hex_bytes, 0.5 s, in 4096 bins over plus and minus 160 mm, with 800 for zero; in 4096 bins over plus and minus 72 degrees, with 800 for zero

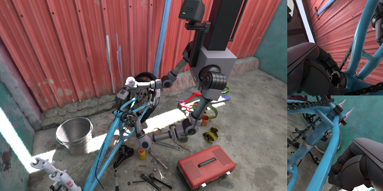R -173 889 931, -26 90 -34, -38 -42 -83, 0, tips 14 39 125, 21 49 125, 5 49 125, -11 41 63, -27 37 58. L -112 795 733, -92 -27 28, -38 73 -57, 29, tips 15 -24 124, 22 -66 125, 5 -69 125, -12 -43 56, -28 -40 51. Base. Camera 1335, 1 64 77, 100 -1 0

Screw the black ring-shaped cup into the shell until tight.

800800800800800800FE88008008008008008008008008008008008008008008008028087FD8488168F0DB980080080080C7FC808800800800800800800800800800800800800
